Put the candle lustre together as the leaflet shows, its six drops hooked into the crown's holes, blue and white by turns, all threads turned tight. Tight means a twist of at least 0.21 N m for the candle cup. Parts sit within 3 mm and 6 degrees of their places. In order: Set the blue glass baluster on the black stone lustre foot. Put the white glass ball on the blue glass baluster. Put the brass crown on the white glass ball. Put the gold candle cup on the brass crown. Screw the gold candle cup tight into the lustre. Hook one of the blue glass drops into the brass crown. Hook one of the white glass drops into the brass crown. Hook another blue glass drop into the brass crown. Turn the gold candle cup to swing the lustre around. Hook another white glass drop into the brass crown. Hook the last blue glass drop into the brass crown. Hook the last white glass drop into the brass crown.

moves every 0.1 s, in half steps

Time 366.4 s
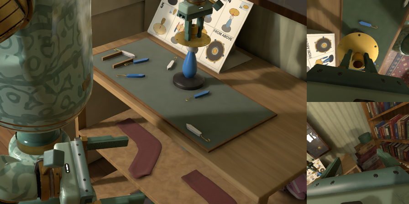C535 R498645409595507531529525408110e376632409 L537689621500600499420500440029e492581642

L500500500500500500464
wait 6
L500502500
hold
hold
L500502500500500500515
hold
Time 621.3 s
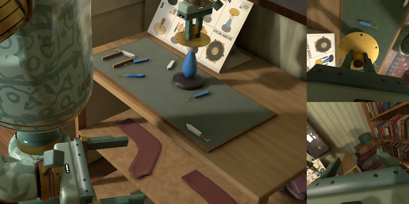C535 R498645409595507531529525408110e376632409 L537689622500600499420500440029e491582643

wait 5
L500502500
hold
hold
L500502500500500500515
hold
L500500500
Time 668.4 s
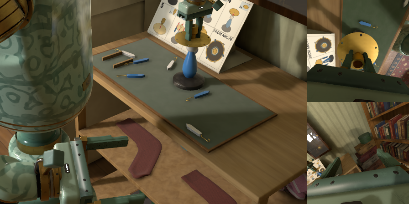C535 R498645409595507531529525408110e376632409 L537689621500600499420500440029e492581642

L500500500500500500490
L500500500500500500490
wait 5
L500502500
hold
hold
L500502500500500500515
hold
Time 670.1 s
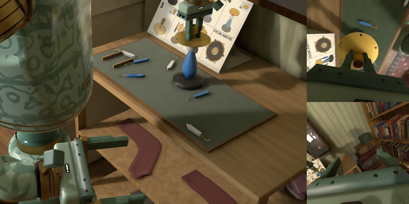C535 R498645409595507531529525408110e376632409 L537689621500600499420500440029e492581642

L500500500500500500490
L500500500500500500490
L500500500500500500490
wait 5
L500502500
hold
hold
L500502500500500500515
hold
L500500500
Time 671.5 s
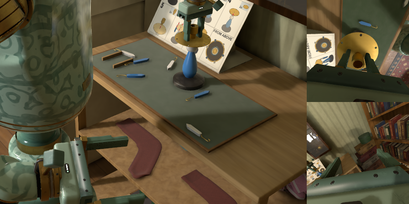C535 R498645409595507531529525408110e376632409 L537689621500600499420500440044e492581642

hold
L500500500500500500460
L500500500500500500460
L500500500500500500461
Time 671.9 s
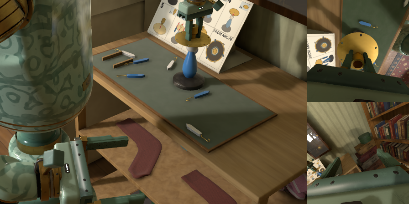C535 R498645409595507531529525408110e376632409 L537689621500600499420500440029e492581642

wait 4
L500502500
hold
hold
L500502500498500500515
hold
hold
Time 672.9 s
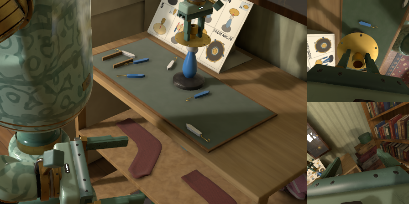C535 R498645409595507531529525408110e376632409 L537689621500600499420499440044e492581642

L498500502
L498500500500500500460
L500500500500500500460
L500500500500500500468
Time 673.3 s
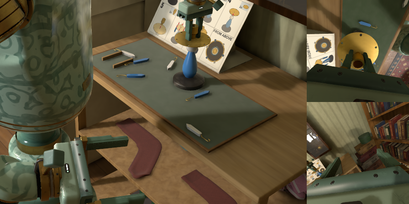C535 R498645409595507531529525408110e376632409 L537689621500600499420499440029e492581642

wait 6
L500502500
hold
hold
L500502500500500500515
hold
L500500500
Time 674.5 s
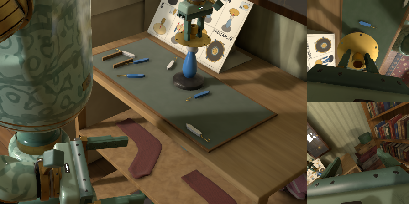C535 R498645409595507531529525408110e376632409 L537689621500600499420499440044e492581642

hold
L500500500500500500460
L498500500500500500460
L498500500500500500468
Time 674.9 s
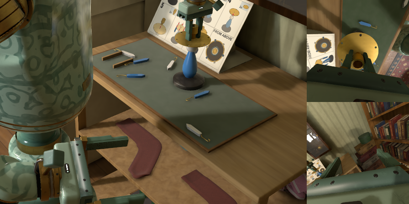C535 R498645409595507531529525408110e376632409 L537689621500600499420499440029e492581642

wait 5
L500502500
hold
hold
hold
L498502502500500500515
hold
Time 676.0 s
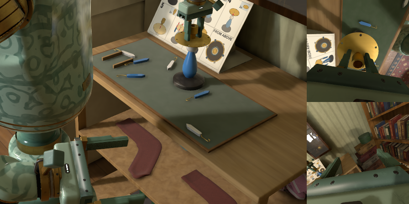C535 R498645409595507531529525408110e376632409 L537689621500600499420500440043e492581642

hold
L500500500
L500500500500500500460
L500500500500500500460
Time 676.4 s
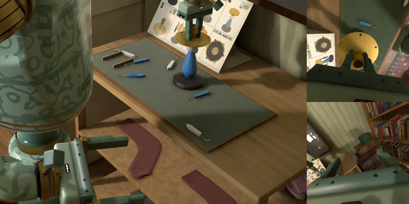C535 R498645409595507531529525408110e376632409 L537689621500600499420500440029e492581642

L500500500500500500471
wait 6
L500502500
hold
hold
L500502500500500500515
hold
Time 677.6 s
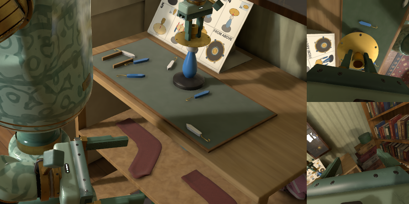C535 R498645409595507531529525408110e376632409 L537689621500600499420500440044e492581642

L500500500
hold
L500500500500500500460
L500500500500500500460
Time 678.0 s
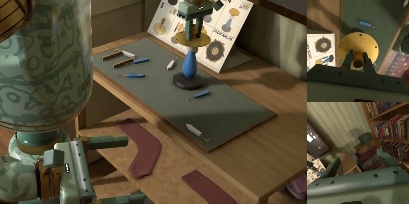C535 R498645409595507531529525408110e376632409 L537689621500600499420500440029e492581642

L500500500500500500471
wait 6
L500502500
hold
hold
L500502500500500500515
hold
hold
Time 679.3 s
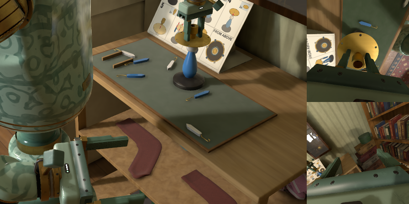C535 R498645409595507531529525408110e376632409 L537689621500600499420500440044e492581642

L498500500
L498500500498500500460
L500500500500500500460
L500500500500500500468
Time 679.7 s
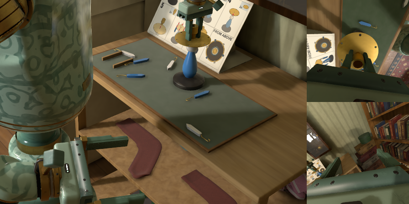C535 R498645409595507531529525408110e376632409 L537689621500600499420500440029e492581642

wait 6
L500502500
hold
hold
L500502500500500500515
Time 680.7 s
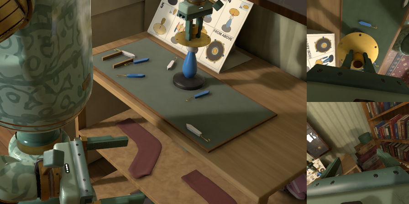C535 R498645409595507531529525408110e376632409 L537689621500600499420499440029e492581642

hold
L500500500
hold
L500500502500500500460
L500500502500500500460
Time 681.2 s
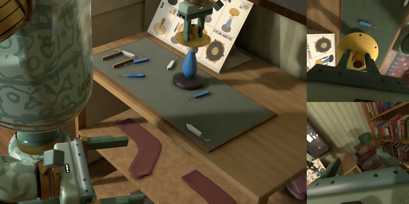C535 R498645409595507531529525408110e376632409 L537689621500600499420500440039e492581642

L498500500500500500461
hold
hold
hold
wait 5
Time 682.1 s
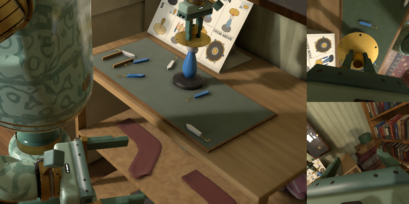C535 R498645409595507531529525408110e376632409 L537689621500600499420500440029e492581642

Le493508507
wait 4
L498502500
hold
hold
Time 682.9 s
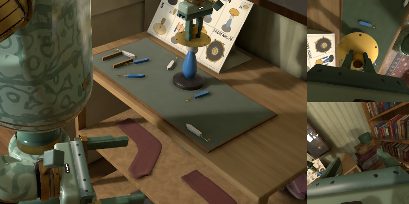C535 R498645409595507531529525408110e376632409 L537689621500600499420500440029e491582643

L498502500500500500515
hold
L500500500
hold
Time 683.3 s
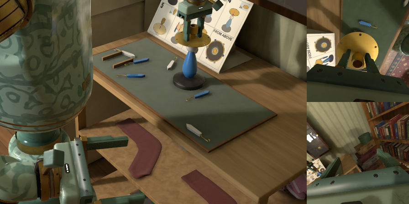C535 R498645409595507531529525408110e376632409 L537689621500600499420500440044e491582643

L500500500498500500460
L500500500500500500460
L500500500500500500471
hold
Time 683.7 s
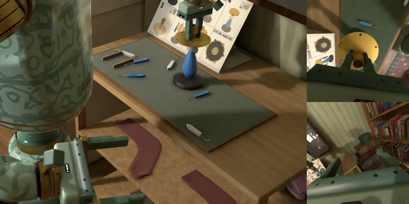C535 R498645409595507531529525408110e376632409 L537689622500600499420500440029e491582643

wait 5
L498502500
hold
hold
L498502500500500500515
hold
L500500500
hold
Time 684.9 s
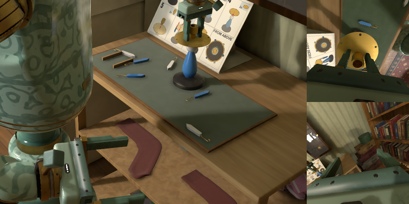C535 R498645409595507531529525408110e376632409 L537689621500600499420500440044e491582643

L500500500500500500460
L500500500500500498460
L500500500500500500465
hold
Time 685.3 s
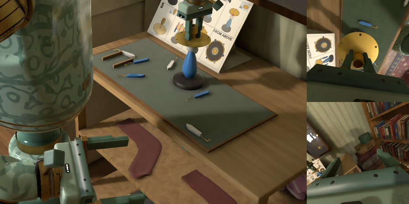C535 R498645409595507531529525408110e376632409 L537689622500600499420500440029e491582643

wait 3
L498502500
hold
hold
L498502500500500500515
hold
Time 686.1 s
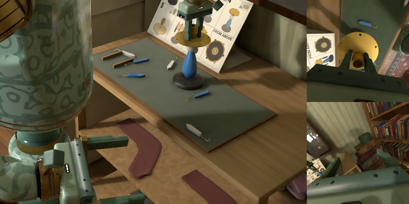C535 R498645409595507531529525408110e376632409 L537689622500600499420499440044e491582643

L502502500
hold
L500500500500500498460
L500500500498500498460
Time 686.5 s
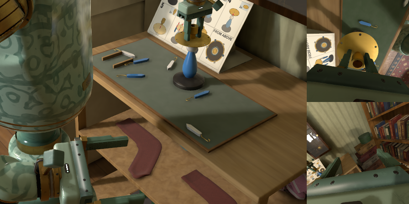C535 R498645409595507531529525408110e376632409 L537689622500600499420500440029e491582643

L500502500498500500471
L500500500500500500500
hold
hold
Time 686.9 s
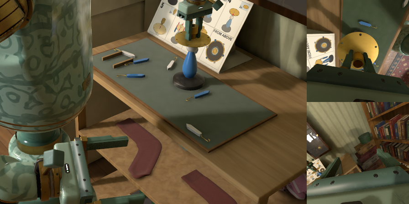C535 R498645409595507531529525408110e376632409 L537689622500600499420500440029e491582643

hold
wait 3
L498502500500500500515
L498500500
hold
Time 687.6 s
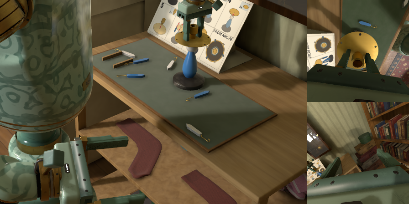C535 R498645409595507531529525408110e376632409 L537689622500600499420500440044e490582643

hold
L500500500500500500460
L500500500500500500460
L500500500500500500461
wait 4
L500502500
hold
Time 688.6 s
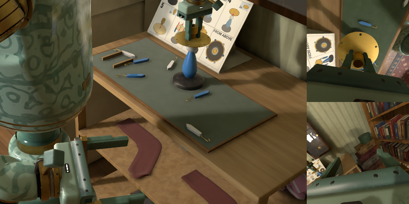C535 R498645409595507531529525408110e376632409 L537689622500600499420500440029e491582643

hold
hold
L500502500500500500515
L500500500
hold
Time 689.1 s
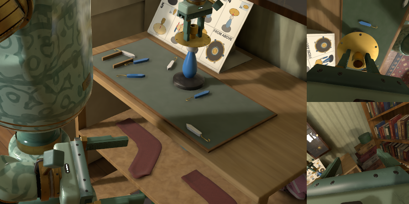C535 R498645409595507531529525408110e376632409 L537689622500600499420500440044e491582643

hold
L500500500500500500460
L500500500500500500460
L500500500500500500460
L498500500500500500490
L498500500500500500490
L500500500500500500490
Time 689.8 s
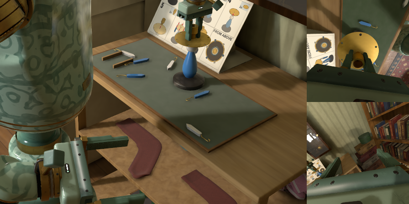C535 R498645409595507531529525408110e376632409 L537689622500600499420500440029e491582643

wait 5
L498502500
hold
hold
L500502500500500500515
L500500500
hold
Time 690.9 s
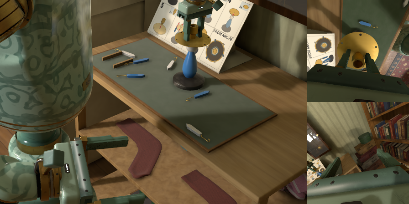C535 R498645409595507531529525408110e376632409 L537689622500600499420500440044e491582643

hold
L498500500500500500460
L498500500500500500460
L500500500500500500461
hold
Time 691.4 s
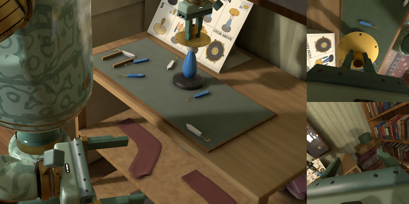C535 R498645409595507531529525408110e376632409 L537689622500600499420500440029e491582643

hold
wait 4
L500502500500500500515
L500500500
hold
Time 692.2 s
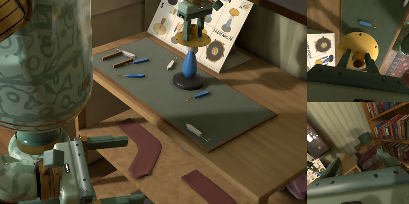C535 R498645409595507531529525408110e376632409 L537689622500600499420500440044e491582643

hold
L500500500500500500460
L500500500500500500460
L498500500500500500461
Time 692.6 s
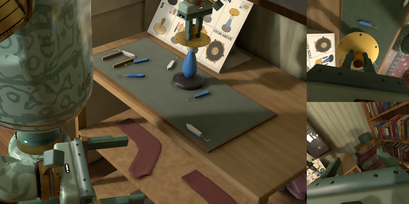C535 R498645409595507531529525408110e376632409 L537689622500600499420500440029e491582643

hold
hold
hold
L500500500
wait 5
L500502500500500500515
hold
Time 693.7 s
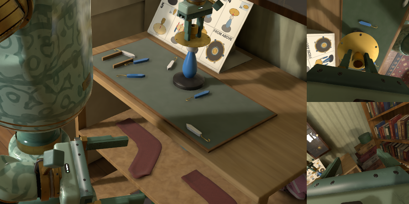C535 R498645409595507531529525408110e376632409 L537689621500600499420500440043e491582643

L498500500
hold
L500500500500500500460
L500500500500500500460
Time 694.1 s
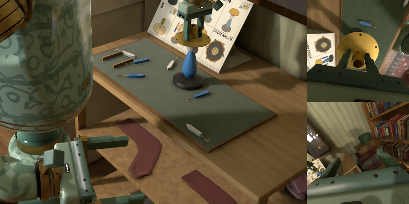C535 R498645409595507531529525408110e376632409 L537689622500600499420500440030e491582643

L500500500500500500460
L500500500500500500490
L500500500500500500490
L500500500500500500490
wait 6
L500502500
hold
hold
L500502500500500500515
hold
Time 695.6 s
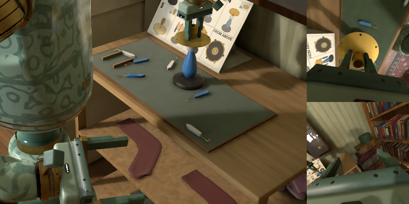C535 R498645409595507531529525408110e376632409 L537689622500600499420500440044e491582642

L498500500
L498500500
hold
L500500500500500500460
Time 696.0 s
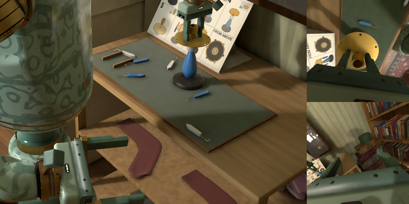C535 R498645409595507531529525408110e376632409 L537689622500600499420500440039e491582643

L500500500500500500460
L500500500500500500471
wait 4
L500502500
hold
hold
hold
L500502500500500498515
L500500500
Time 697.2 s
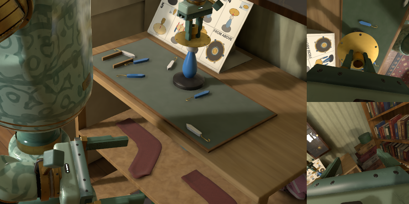C535 R498645409595507531529525408110e376632409 L537689622500600499420500440037e491582643

hold
hold
L500500500500500500460
L500500500500500500460
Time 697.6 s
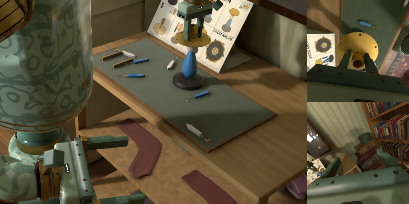C535 R498645409595507531529525408110e376632409 L537689621501600499420500440029e491582643

L500500500500500500461
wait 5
L498502500
hold
hold
L498502500500500500515
L498500500
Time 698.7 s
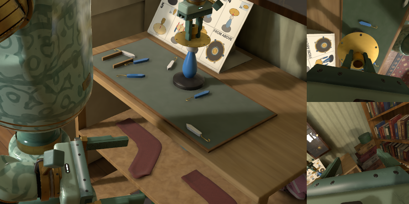C535 R498645409595507531529525408110e376632409 L537689621500600499420500440031e491582643

hold
hold
L500500500500500500460
L500500500500500500460
L500500502500500500460
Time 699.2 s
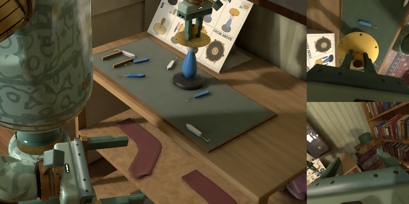C535 R498645409595507531529525408110e376632409 L537689622500600499420500440029e491582643

L500500500500500500490
L500500500500500500490
L500500500500500500490
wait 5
L500502500
hold
hold
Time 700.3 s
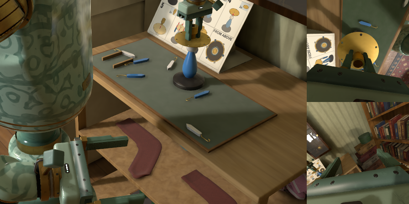C535 R498645409595507531529525408110e376632409 L537689622500600499420500440029e491582643

L500502500500500500515
hold
L500500500
hold
hold
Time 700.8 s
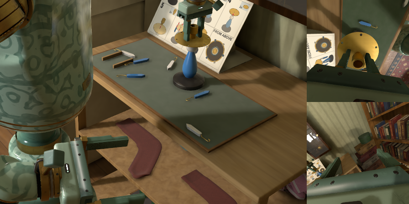C535 R498645409595507531529525408110e376632409 L537689622500600499420500440044e491582643

L498500500500500500460
L498500500500500500460
L500500500500500500467
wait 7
L500502500
hold
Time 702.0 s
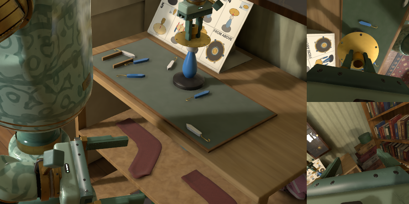C535 R498645409595507531529525408110e376632409 L537689622500600499420500440029e491582643

hold
L500502500500500500515
hold
L500500500
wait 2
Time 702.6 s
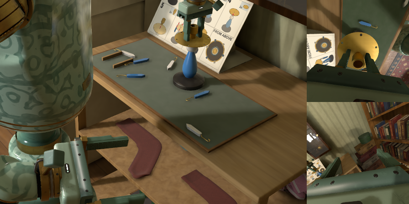C535 R498645409595507531529525408110e376632409 L537689622500600499420500440044e491582642

L498500500500500500460
L498500500500500500460
L500500500500500500460
L500500500500500500490
